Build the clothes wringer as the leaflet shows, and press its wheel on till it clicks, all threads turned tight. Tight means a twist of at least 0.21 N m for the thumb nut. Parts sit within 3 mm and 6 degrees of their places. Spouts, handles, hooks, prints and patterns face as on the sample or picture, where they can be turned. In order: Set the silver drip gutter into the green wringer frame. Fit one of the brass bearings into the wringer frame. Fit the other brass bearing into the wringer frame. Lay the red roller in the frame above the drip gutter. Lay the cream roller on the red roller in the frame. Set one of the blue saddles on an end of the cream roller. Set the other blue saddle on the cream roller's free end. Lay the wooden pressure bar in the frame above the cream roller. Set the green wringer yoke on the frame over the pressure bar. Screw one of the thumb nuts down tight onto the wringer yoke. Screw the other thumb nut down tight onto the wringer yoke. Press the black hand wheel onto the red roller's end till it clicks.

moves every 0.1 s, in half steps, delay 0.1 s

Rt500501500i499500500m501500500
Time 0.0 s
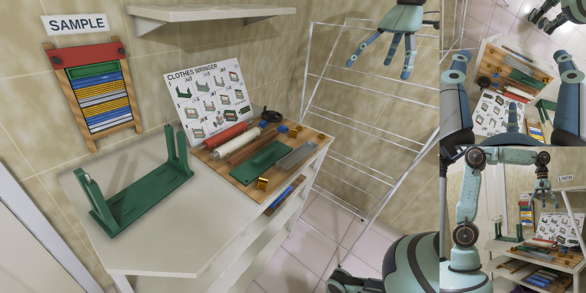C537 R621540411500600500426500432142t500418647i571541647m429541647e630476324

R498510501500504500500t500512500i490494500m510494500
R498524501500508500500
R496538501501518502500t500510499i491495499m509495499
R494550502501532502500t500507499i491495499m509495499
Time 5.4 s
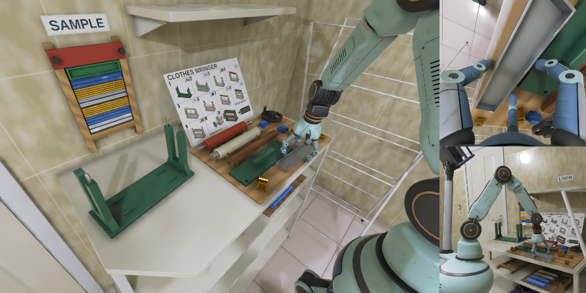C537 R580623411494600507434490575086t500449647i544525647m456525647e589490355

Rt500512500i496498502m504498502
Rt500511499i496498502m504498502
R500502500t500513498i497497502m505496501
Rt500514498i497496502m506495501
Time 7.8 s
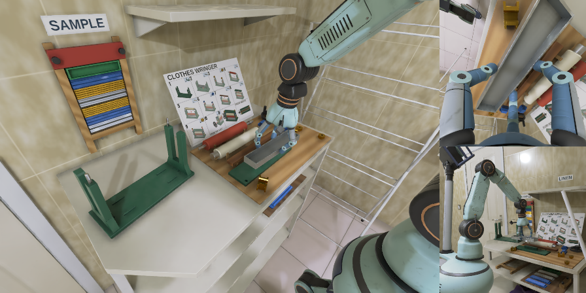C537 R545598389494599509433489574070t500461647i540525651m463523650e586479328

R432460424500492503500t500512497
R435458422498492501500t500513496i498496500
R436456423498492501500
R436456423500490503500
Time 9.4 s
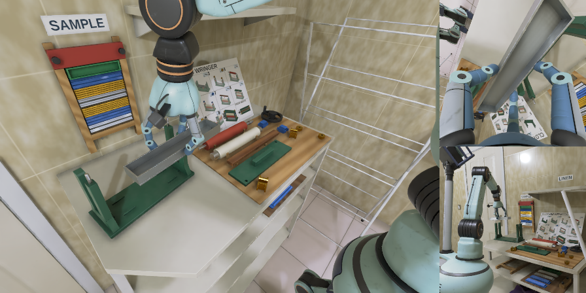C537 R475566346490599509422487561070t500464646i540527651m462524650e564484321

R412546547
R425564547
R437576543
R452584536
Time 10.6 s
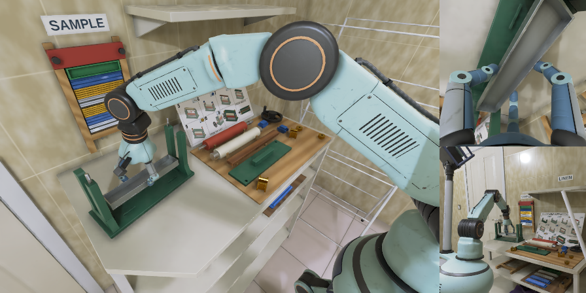C537 R446614364490599509422486561070t500464646i540527651m462524650e529519333

hold
hold
R500498500
hold
R502502499499494506500
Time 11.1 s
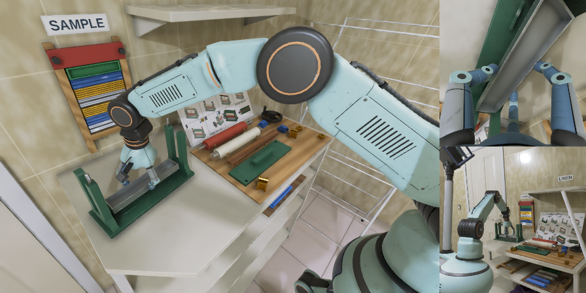C537 R446617364490599509422486561070t500464646i540527651m462524650e529520334

R505506496500492510500
R506510498501494507500
R503512500501498502500
R498510501
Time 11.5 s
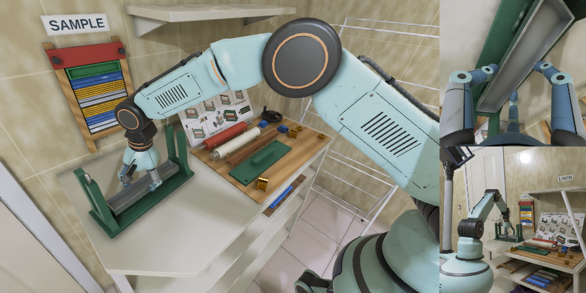C537 R446618363485598509420482558070t500464646i540527651m462524650e530518334

R500508500
R499504498
R497500497
R496500495
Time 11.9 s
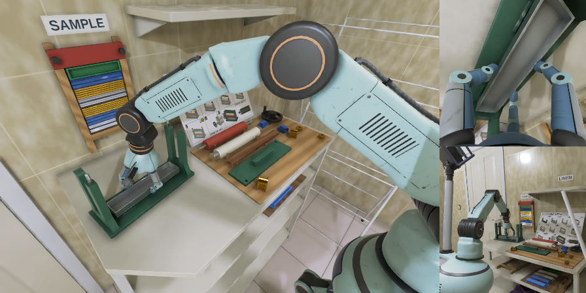C537 R446620363485598509421482558070t500464646i540527651m462524650e530519334

hold
hold
R499502498498500501500
R499506498497500503500
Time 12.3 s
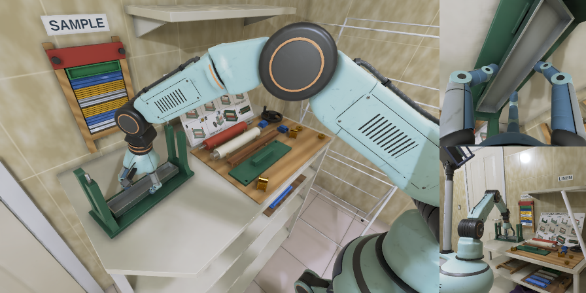C537 R446620363485598510421482558070t500464646i539527651m462524650e529519334

R502506499495500504500
R502504499
hold
R499500498
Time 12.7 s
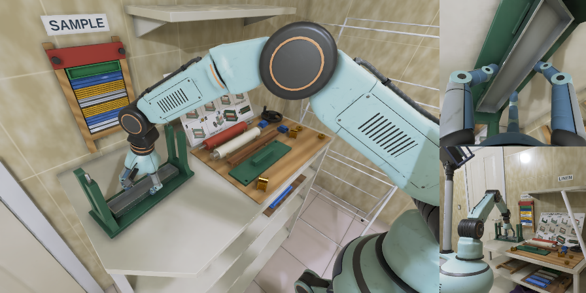C537 R446621363483598507421482558070t500464646i539527651m462524650e530519335

hold
Rt500500501i499496500m502495500
Rt500500501i500499500m501498500
Rt500500499i501501500m499501500
Rt500499499i503502501m497502500
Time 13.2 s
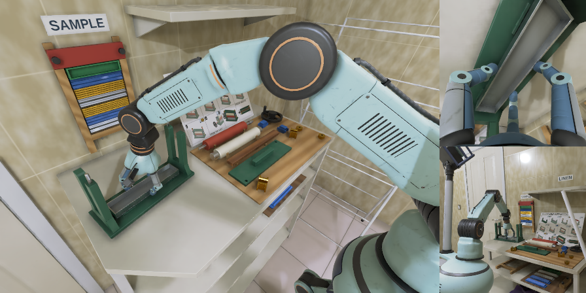C537 R446621363483598507421482558071t500462647i539527651m461524650e530519335

Rt500496499i505503501m495503499
Rt500483500i518507499m488506497
Rt500485500i519507497m492503497
Ri514504495m496500497
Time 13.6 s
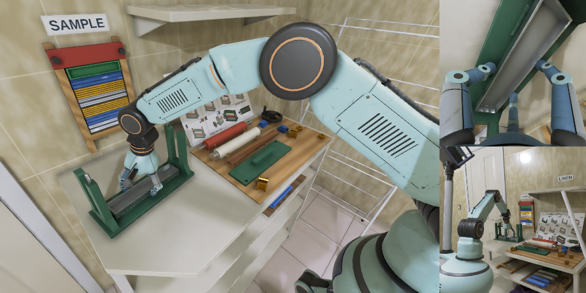C537 R446621363483598507421482558085t500456646i546531652m456528649e530519334

R500498500t500498500i505501496m501498499
R500486500i500498497
R503474500i497497498m501499500
R515470496i495496499
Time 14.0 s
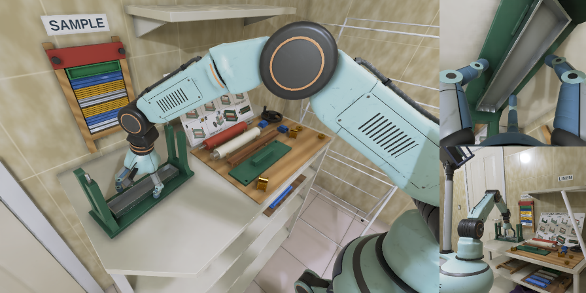C537 R446620363483598507421482558101t500446646i558534648m453528647e530518334

R529472492i494496500
R554476490499502498500i493496500
R577480490499506498500i493496500
R593484492499512498500
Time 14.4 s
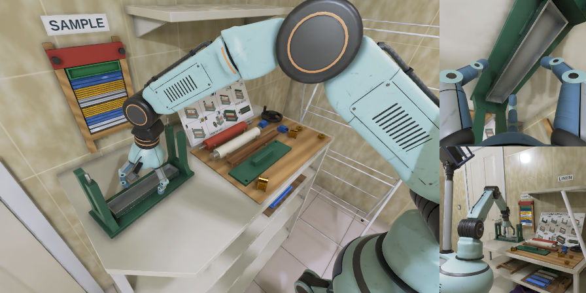C537 R452614361483598507421482559095t500446646i551529647m453527647e536510333

R603486497497518497500
R606490505497524497500
R605492513497526497500
R604492521496528495500
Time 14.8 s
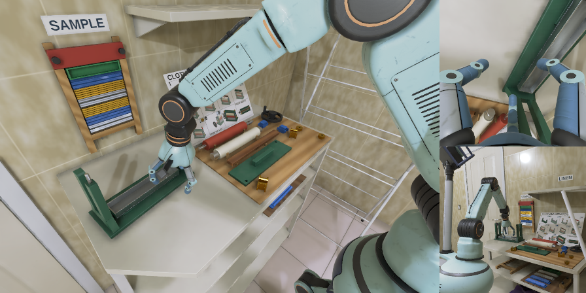C537 R474611361485598508429483569092t500446646i547527647m453527647e549497332

R603494533496532495500
R598496542498532494500
R594498550499532496500
R592498557499532496500
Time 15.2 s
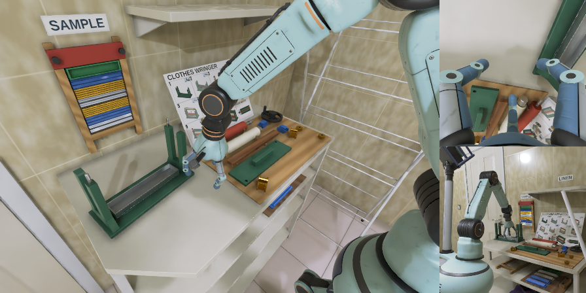C537 R496610367489599509446487583092t500446646i547527647m453527647e561489332

R588500562499532496500
R584500566499532496500
R581500569500532497500
R579500570500532497500
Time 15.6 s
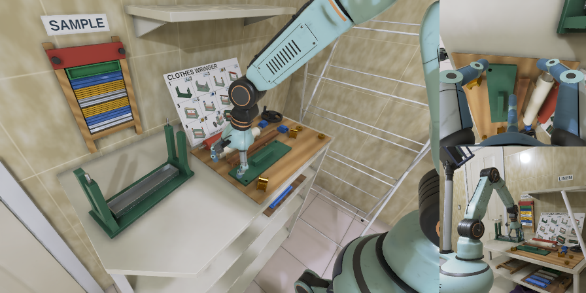C537 R516610380493599510468489594092t500446646i547527647m453527647e569486335

R579500573500530497500
R578500575502530496500
R577500577502530496500
R577500577502530496500
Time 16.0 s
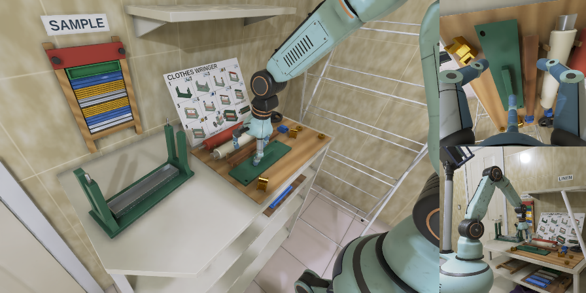C537 R534609396497599511490489599092t500446646i547527647m453527647e574486340

R576500575503528497500
R577498577503526497500
R576498575502526499500
R577496574502526499500
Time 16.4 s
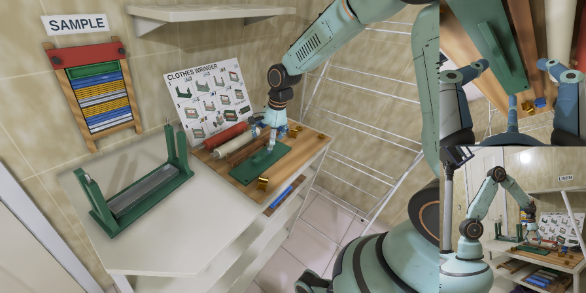C537 R551609412501599512511488599092t500446646i547527647m453527647e578488347

R579496573503524497500
R580496571503520497500
R582498567503516497500
R578498563
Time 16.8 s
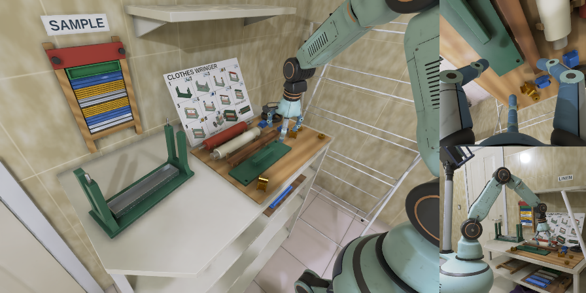C537 R568609428503599512529487595092t500446646i547527647m453527647e583491355

R569500555502504499500
R551506538
R533510522
R515508509
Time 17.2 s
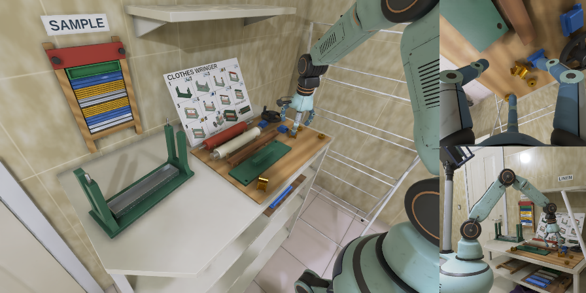C537 R584609440505599513533486593092t500446646i547527647m453527647e588495362

hold
hold
hold
Rt500509500i490494500m510494500
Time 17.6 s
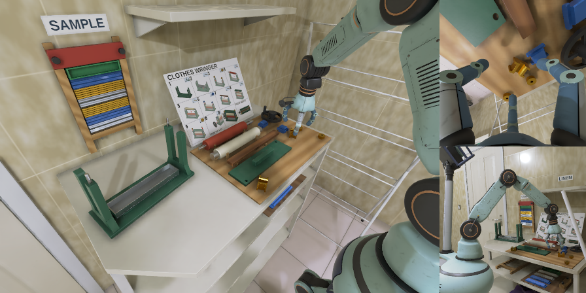C537 R586610441505599513533486593092t500446646i547527647m453527647e589496363

hold
Rt500511500i490494500m510494500
Rt500511500i489494500m510494500
Rt500511500i490494500m510494500
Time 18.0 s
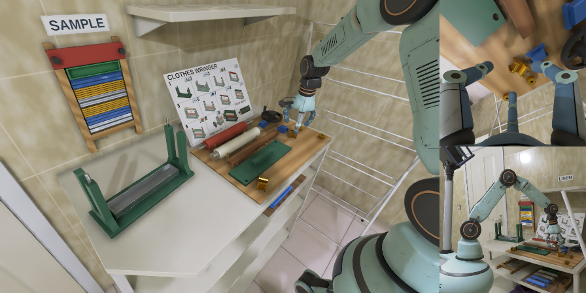C537 R585610441505599513533486593071t500456646i538521647m462522647e589496363

Rt500503500i495498499m505497499
Rt500513496i484491494m517491494
Rt500503500i495497499m505497499
Rt500513496i484491494m516491494
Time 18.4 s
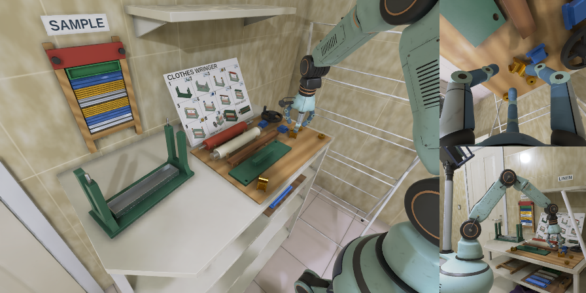C537 R585610441505599513533486593047t500467646i526515645m473515645e589496363

Rt500497502i505503503m496502503
Rt500497502i507504503m493504503
hold
R501502502
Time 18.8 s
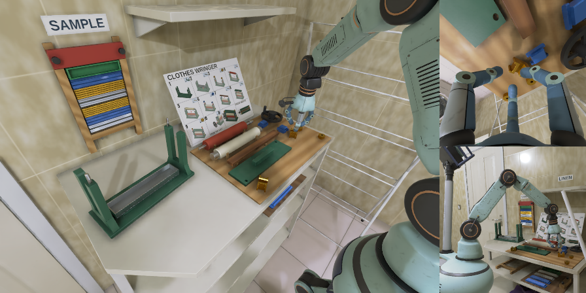C537 R585610441505599513533486593038t500470646i523513646m478513646e589496363

Rt500499500
hold
hold
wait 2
R500508500500498500500
